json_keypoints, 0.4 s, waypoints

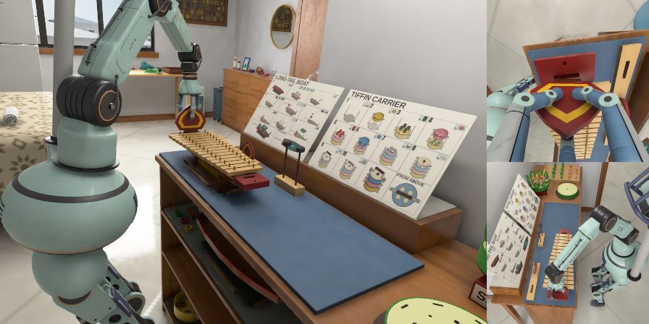R 395 343 176, -1 -12 -99, 81 -59 6, 15, tips 0 -18 146, 14 8 145, -11 5 147. Base. Camera -130 -968 501, 49 80 -34, 87 -50 7
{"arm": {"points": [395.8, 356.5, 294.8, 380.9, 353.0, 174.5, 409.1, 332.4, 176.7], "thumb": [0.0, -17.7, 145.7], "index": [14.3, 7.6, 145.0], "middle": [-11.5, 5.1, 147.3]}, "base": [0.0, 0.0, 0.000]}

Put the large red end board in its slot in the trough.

{"arm": {"points": [394.3, 358.4, 294.8, 384.6, 350.2, 175.1, 401.2, 338.9, 176.2], "thumb": [0.0, -13.7, 144.0], "index": [7.7, 8.0, 142.2], "middle": [-0.3, -1.6, 141.1]}, "base": [0.0, -0.2, 0.000]}
